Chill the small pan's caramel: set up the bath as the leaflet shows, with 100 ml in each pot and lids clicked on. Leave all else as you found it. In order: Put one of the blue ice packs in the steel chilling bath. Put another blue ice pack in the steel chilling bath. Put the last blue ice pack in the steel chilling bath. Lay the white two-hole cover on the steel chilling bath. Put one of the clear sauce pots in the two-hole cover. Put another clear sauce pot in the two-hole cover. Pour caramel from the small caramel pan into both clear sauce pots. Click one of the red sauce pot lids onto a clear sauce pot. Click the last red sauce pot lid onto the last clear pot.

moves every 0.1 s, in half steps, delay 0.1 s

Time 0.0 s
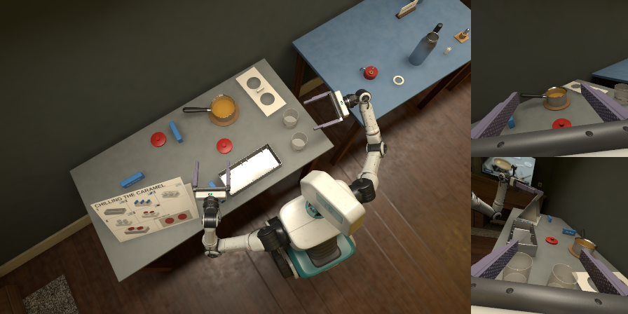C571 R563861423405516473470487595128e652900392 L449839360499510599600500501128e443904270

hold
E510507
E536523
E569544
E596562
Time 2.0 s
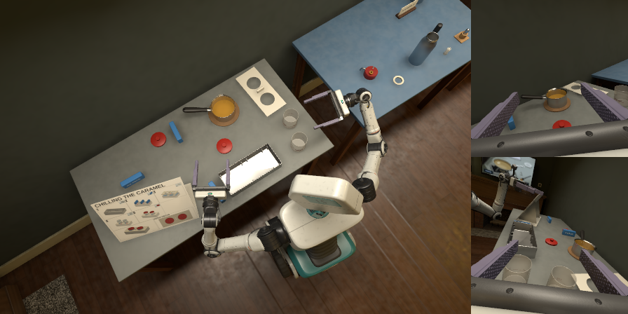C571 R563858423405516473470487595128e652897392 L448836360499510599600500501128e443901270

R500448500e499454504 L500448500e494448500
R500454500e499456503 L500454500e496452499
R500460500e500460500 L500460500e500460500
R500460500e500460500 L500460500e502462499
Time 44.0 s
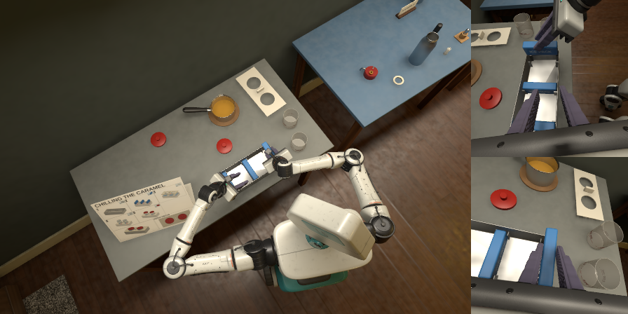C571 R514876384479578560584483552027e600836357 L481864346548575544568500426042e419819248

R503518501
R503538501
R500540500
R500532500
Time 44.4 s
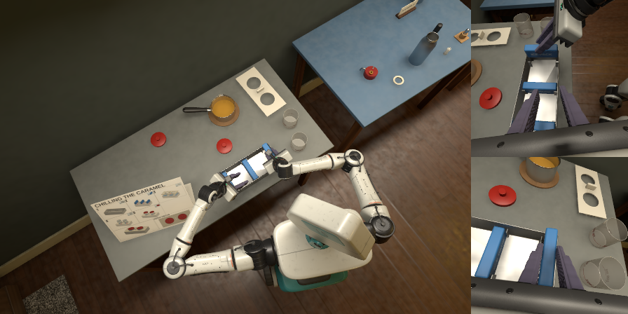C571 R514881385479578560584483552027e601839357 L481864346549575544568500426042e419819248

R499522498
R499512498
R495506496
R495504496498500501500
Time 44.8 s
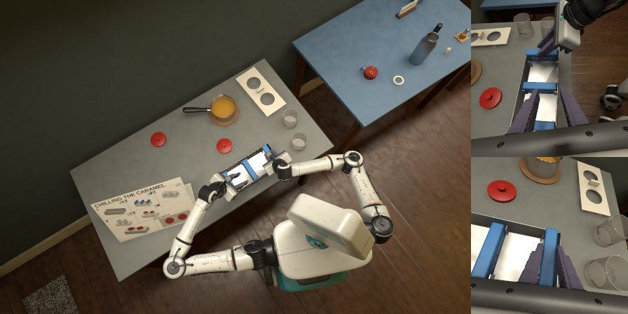C571 R514885384479578560584483552027e602841356 L481864346548575544568500426042e419819248

R500504500492500510500
R508504504487500521500
R508506504488500522500
R507508503491500516500
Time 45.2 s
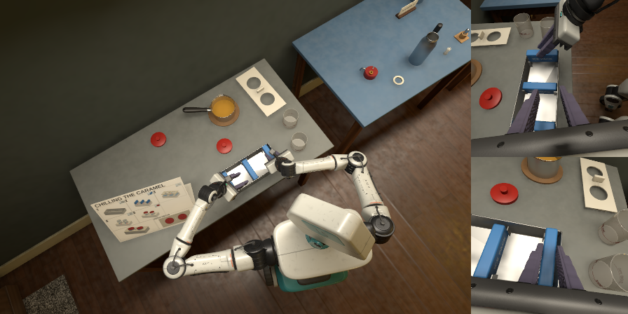C571 R514886385472579554585494553027e606843356 L481864347549575544568500426042e419819248

R504510502
R503512501
R503508501
R501502502
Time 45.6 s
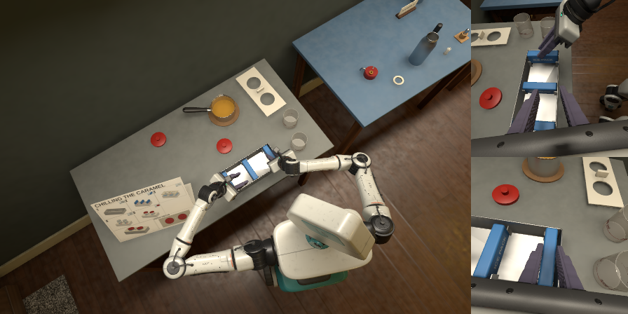C571 R515889385468579552585499553027e611846355 L481864346548575544568500426042e419819248

hold
hold
R500498500501500502515
hold
R500500500500500500500
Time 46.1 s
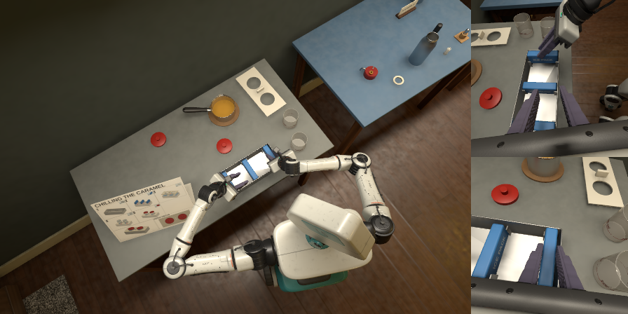C571 R515889385468579552585499553027e611846355 L481864346548575544568500426042e419819248

R500500500
hold
hold
R500494500
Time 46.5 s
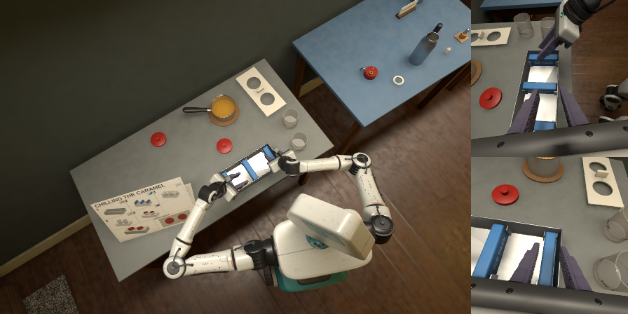C571 R515889385468579552585499553042e611846355 L481864346549575544568500426042e419819248

R500460500
R506426501500500500517
R534426504
R565444507500500500539
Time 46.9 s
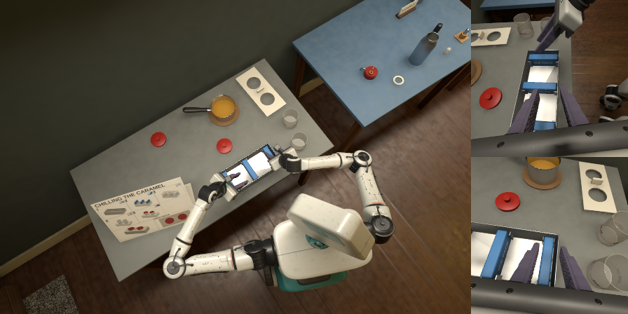C571 R516878385468579553585500553042e611842357 L481864346549575544568500426042e419819248

R587458511
R595464513500502500540
R597466512500502500540
R597466512500502500530
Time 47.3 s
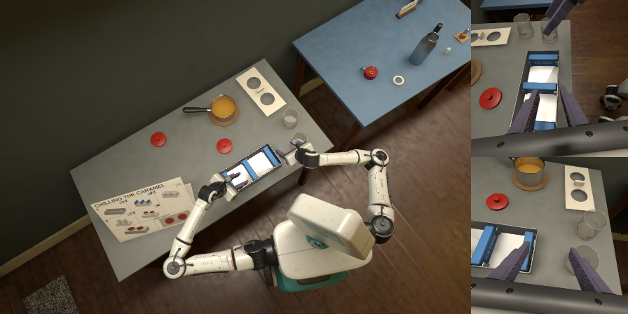C571 R535869388468578553585500553092e626838357 L481864346549575544568500426042e419819248

R598466514
R598466514
R597466512500500500500
R595466513
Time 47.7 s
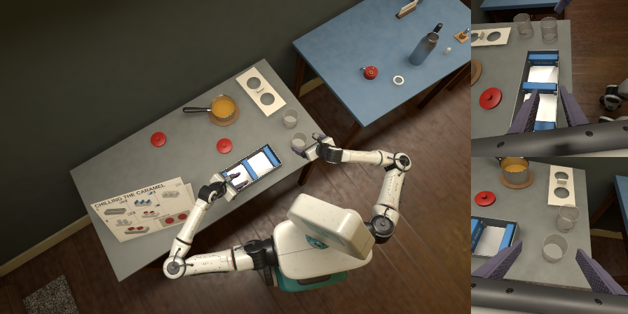C571 R557861391467578553585500552112e647835351 L481864346549575544568500426042e419819248

R597466512500502500500
R597466512
R597466512502502499500
R595464513
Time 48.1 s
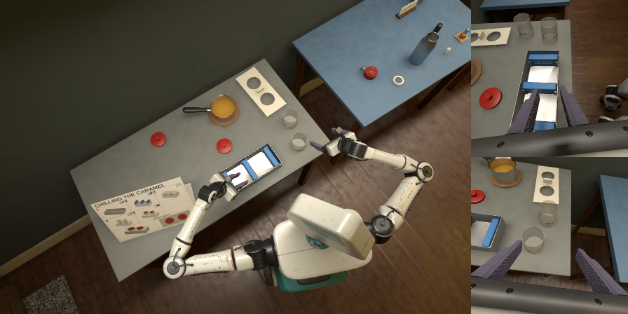C571 R578854393467578554586500552112e665831340 L481864346549575544568500426042e419819248

R598466514500502500500
R598466514501502502500
R598466514
R597464512
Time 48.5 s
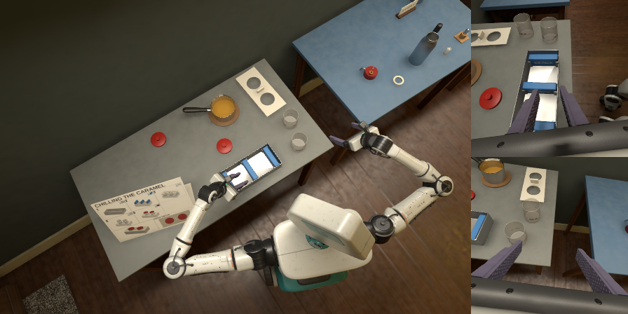C571 R599846396467577555586500551112e678826325 L481864346549575544568500426042e419819248

R597464512500502500500
R590468512
R556480508
R519494504
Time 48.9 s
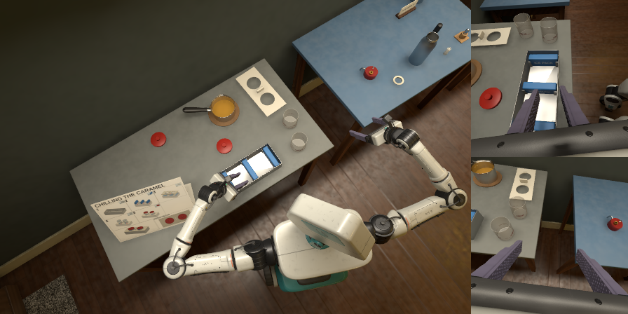C571 R619839398467576556586500550112e686822312 L481864346549575545568500426042e419819248

hold
hold
hold
hold
B503500498
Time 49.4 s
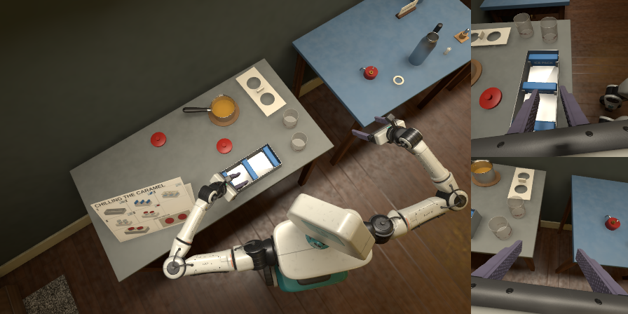C571 R620839399468577555586500550112e686821311 L481864346548575544568500426042e419819248

B513500492
B527500483
R499504506500500500500 B540499474
R501504504 B551498467
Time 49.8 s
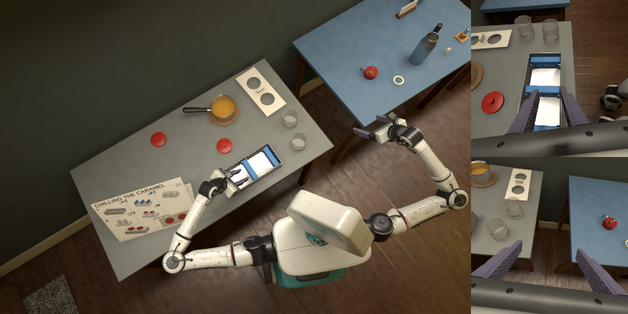C571 R622838402469576557588500548112e686821314 L482863353550575544566500425042e418819256

L502502503 B558498462
B561498460
B560498460
B556498462
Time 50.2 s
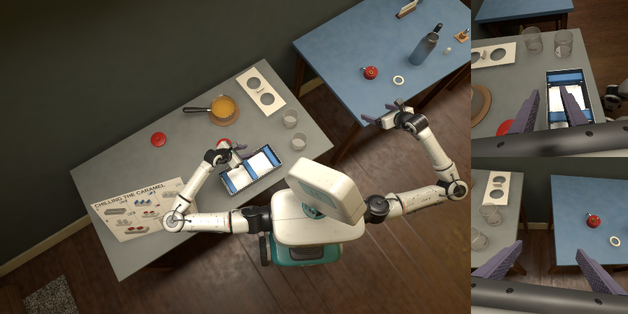C571 R634839418476576560593500538112e688821322 L490864385554575537557500418042e415819296

B549498467
B539499474
B527499482
L498498496 B513500491
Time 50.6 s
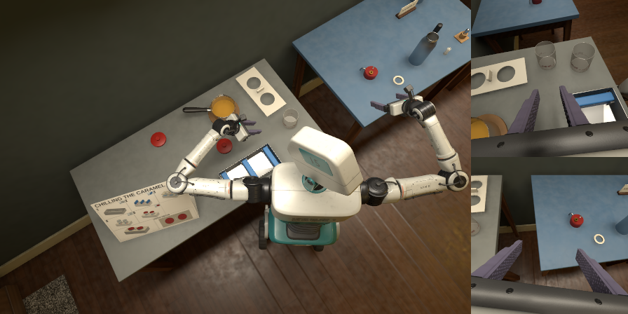C571 R647839432482577562596500529112e691821331 L500864414558576531548500412042e416819332

R500498497
hold
R499498499
hold
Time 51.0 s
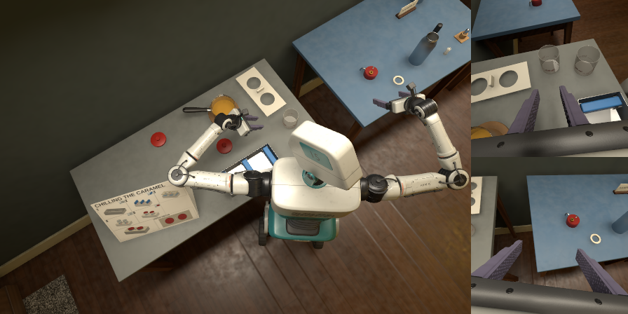C571 R649838433483576562596500527112e691821332 L502864417558575531547500412042e417819337

L499500501
hold
hold
hold
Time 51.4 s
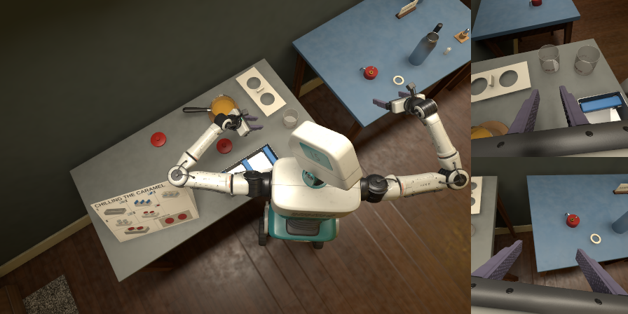C571 R649839433483576562596500527112e691821332 L502864417558575531547500412042e417819337

L517508523495496509500e512558562
L535512548490490518500e534598624
L541516566489488522500e552592640
L531524576490490520500e563560625
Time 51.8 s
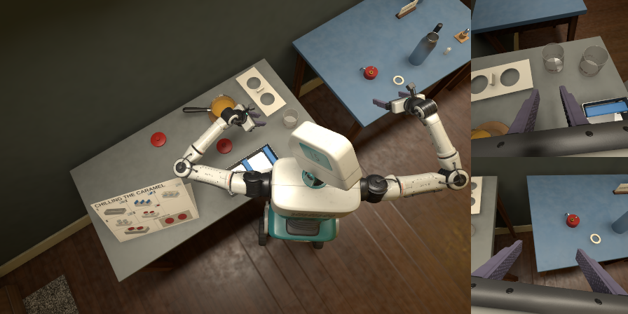C571 R649839433483577562596500527112e691822332 L506865424550581529551499414042e420830350

L517532580494496510500
L501540584501508496500
L488542580506514487500
L486534567509510487500
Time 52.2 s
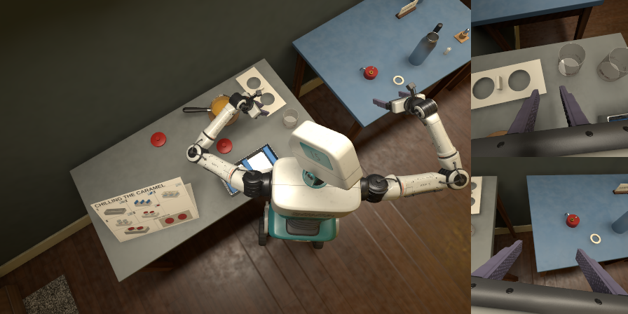C571 R649839433483576562596500527112e691821332 L509873441548584526550498413042e431840369

L491526556506506490500
L493522553505506491500
L494526558505502494500
L492530576504494498500
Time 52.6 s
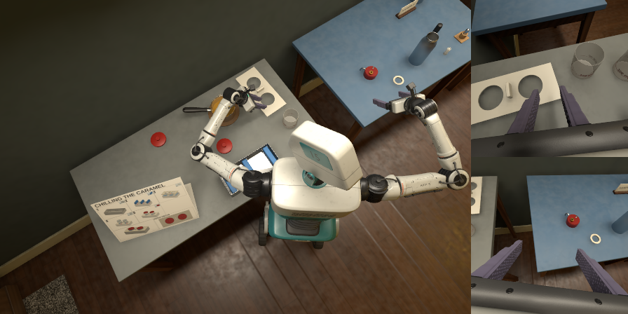C571 R649839433483576562596500527112e691821332 L507879454555579526544498410042e434844372

L493534590501488501500
L497534599501486501500
L499534603501484501500
L498534605501484501500
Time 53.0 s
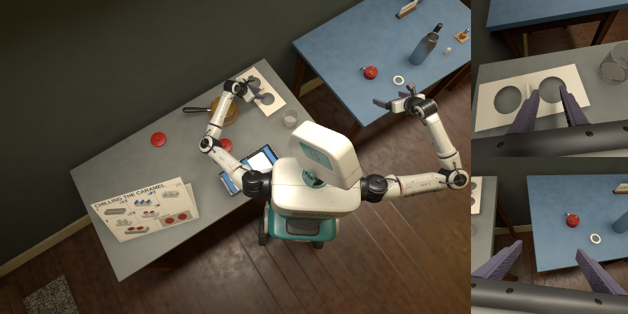C571 R649839433483576562596500527112e691821332 L506886474553579531551499414042e444847382

L498528589503486503500
L500514548
L498504514
hold
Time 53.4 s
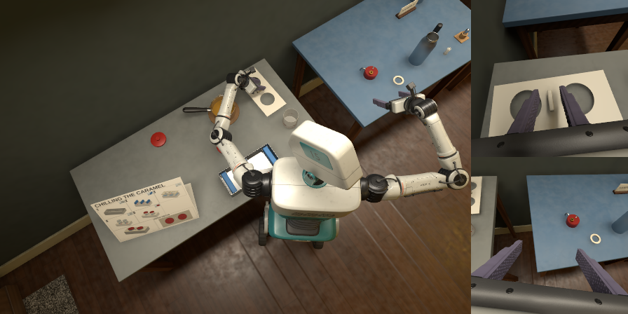C571 R649839433483576562596500527112e691821332 L506891488550579535557500418042e456846392

hold
L501518501501498499500
L501538501
L500548500
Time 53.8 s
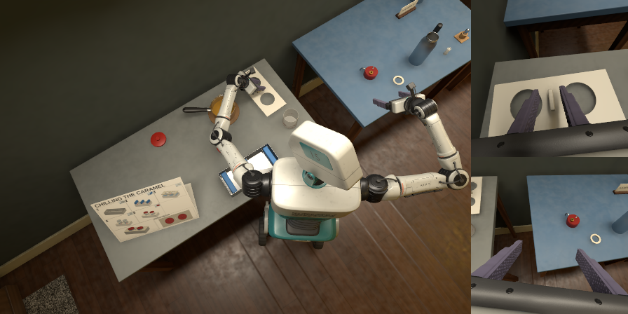C571 R649839433483576562596500527112e691821332 L506894488550579536558500419042e456847391

L500544500500500500460
L501530499500500500460
L500516500500500500460
hold
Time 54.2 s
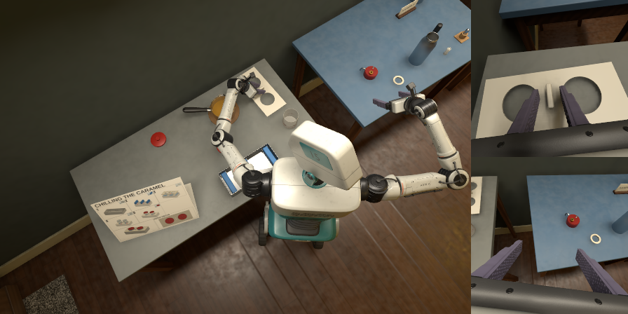C571 R649839433483576562596500527112e691821332 L506902488550579536558500419032e457850390

L500500500500500500479
L500500500
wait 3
R527508505500504500500 L505454497
R555516514500510500500 L512410492
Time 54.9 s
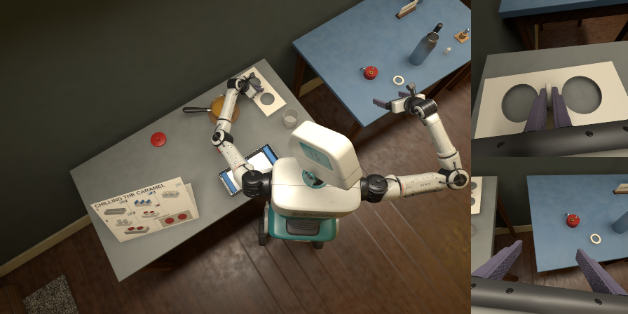C571 R649839433483576562596500527112e691821332 L506902488550579536558500419011e458850390

R566520513500512500500 L524396482501506501500
R562520512500510500500 L537408471500512500500
R537512509500506500500 L543410466500514497500
R513504503 L549410463499514499500
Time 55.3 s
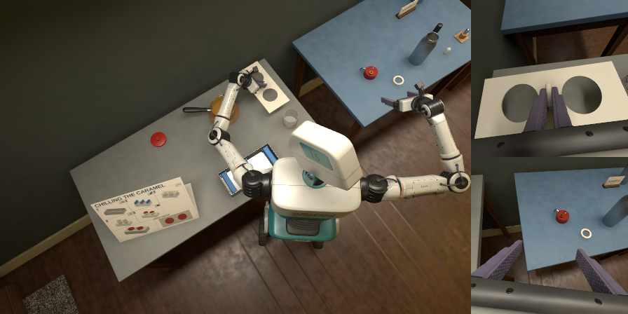C571 R662842436487577563598500520112e692821328 L511883484551579534555501416011e454844391

L554418457500514500500
L560426454500514500500
L564438450500506500500
L569450446500498500500
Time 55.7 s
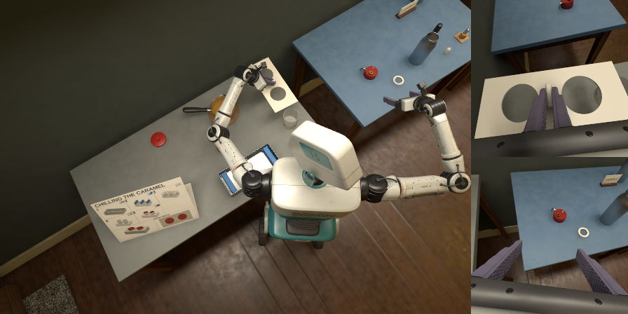C571 R663843436488577563598500519112e692821328 L522865475554579529546501411011e455838393

L575460443501492499500
L577468440500490497500
L581476436499490499500
L583478434499492499500e531502517
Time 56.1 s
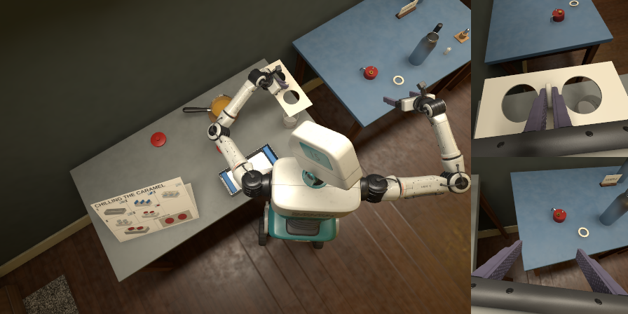C571 R663843436488577563598500519112e692821328 L538856463553579532551501414011e455836394

L581478439499492499500
L579480442499490499500
L582478444500486500500
L585476450500482500500
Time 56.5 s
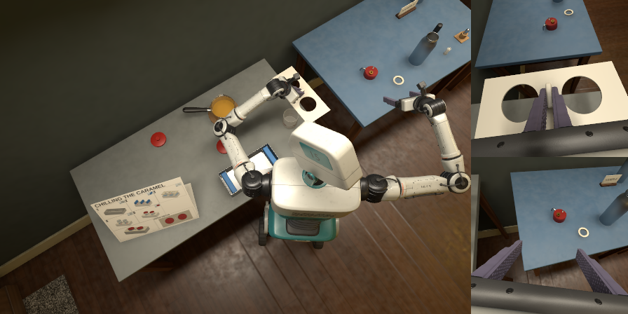C571 R663843437488577563598500519112e692821328 L556851450551579535557500418011e463836398

L573476463499482499500
L558480477499482499500
L549482487499482499500
L545484489501482499500
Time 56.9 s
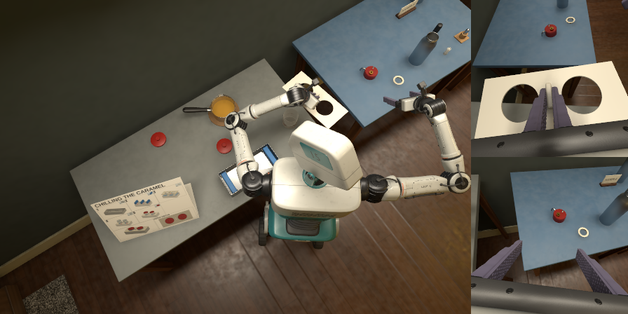C571 R663843436488577563598500519112e692821328 L572846442545579542568500426011e477831404

L528490493
L510496498500496500500
hold
hold
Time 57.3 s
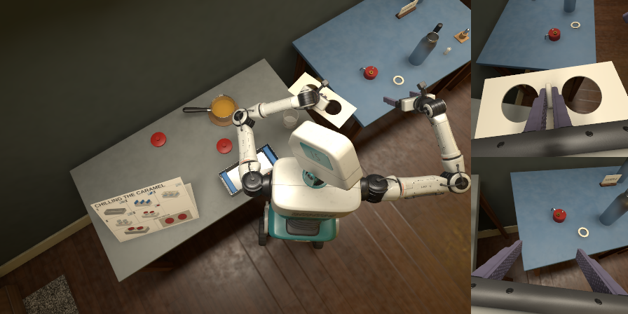C571 R663843436488577563598500519112e692821328 L578844440542578546574500433011e485828405

hold
B500500504
B500500512
B500500522
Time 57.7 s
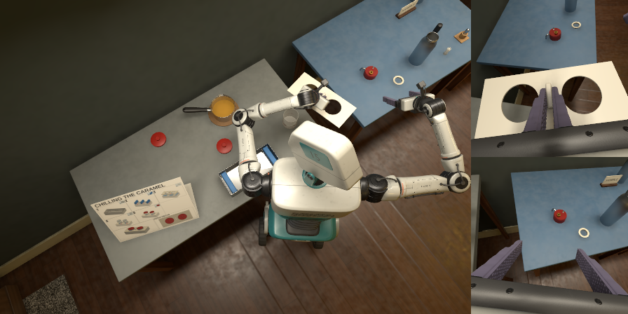C571 R662843437487576563598500520112e692821328 L577844440541579546574500433011e484827405

R499500501 B500500531
L497500500 B500500538
R499500501 B500500546
B501500553
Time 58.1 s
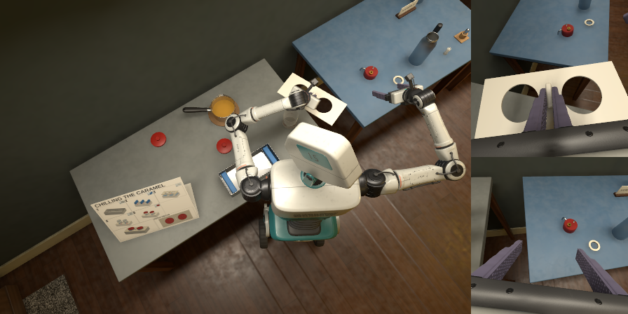C571 R649843448481577561596500530112e690821340 L564844442536579550581500441011e476828399

R497498500 B501500560
B501500565
R497500500 B500500570
L499498498 B500500574
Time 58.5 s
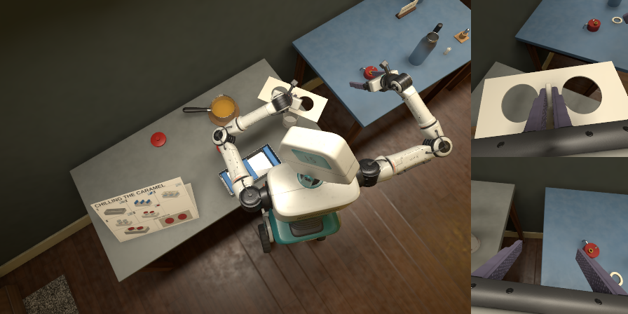C571 R622843464470577557588500547112e683821365 L540844442527579556590500457011e462828384

B501500578
B501500580
L498500501 B501500581
R500498500 B501500581
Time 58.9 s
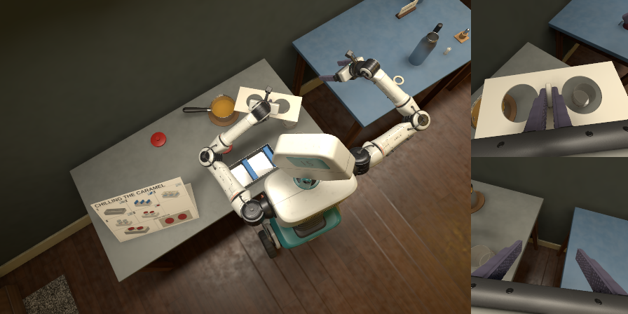C571 R584843476457577548575500567112e667821394 L509844435513579561598500480011e448828361

R500498500 B501500581
B500500579
B500500576
B501500573
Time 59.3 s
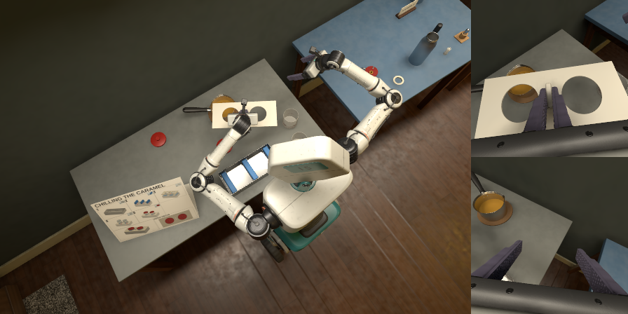C571 R543843479447577536556500583112e644821420 L481844421498579562600500504011e439828334

B501500569
B501500563
L502498500 B501500557
B500500550
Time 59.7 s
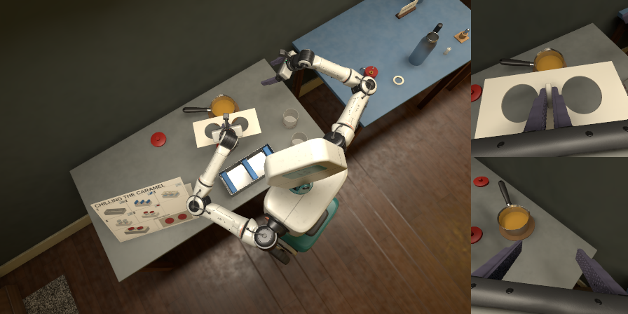C571 R510843473441577525538500592112e619821436 L460844405485579560597500524011e437828310

R502500500 B500500542
B500500534
R504500501 L502500500 B501500527
B500500518
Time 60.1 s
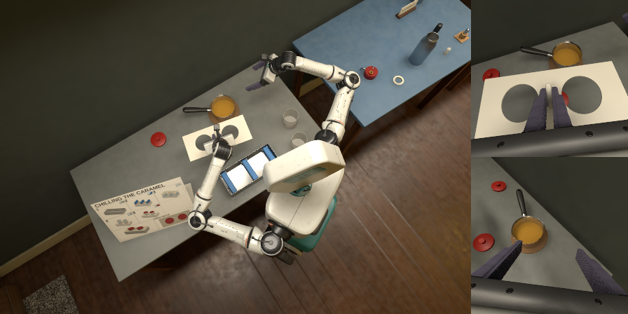C571 R491843467438577517527500596112e602821444 L450844393478579558593500536011e439828295

R504500501 L501500502 B500500509
B496500501
L502498501 B487500496
B473500493
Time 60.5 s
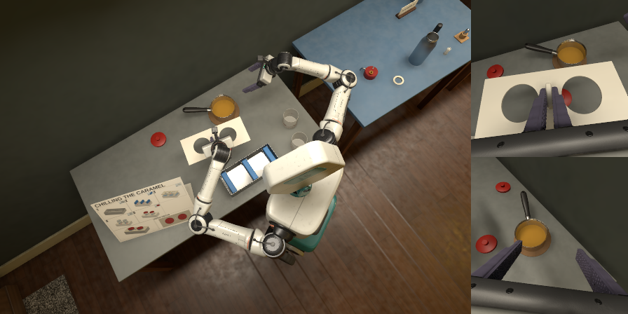C571 R489843466438577516525500597112e599821445 L449845391477579557593500538011e440828291

B460501491
B450501488
B443501486
B439500485
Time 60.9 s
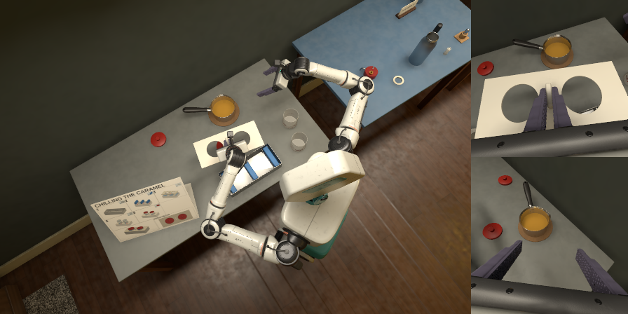C571 R510843458438577518528500596112e616821436 L468844384479579558594500535011e453828286

B438501485
B441501486
R498500500 B446501487
B455500489
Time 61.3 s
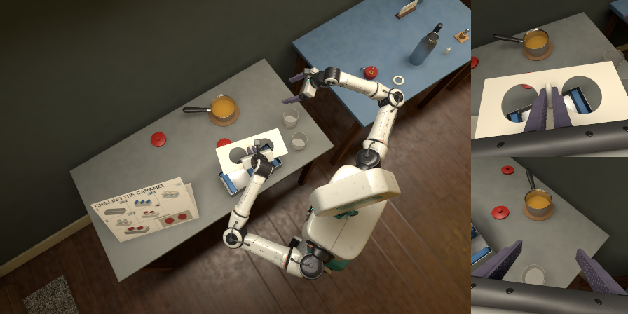C571 R539843447439576521532500595112e645821420 L494844375481578559595500531011e475828277

B465500492
B477500495
B490500497
hold
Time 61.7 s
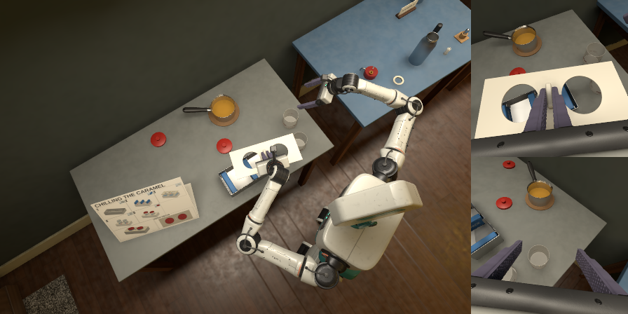C571 R555843440439576522534500594112e662821409 L508844369482578559596500529011e488828272

hold
hold
hold
hold
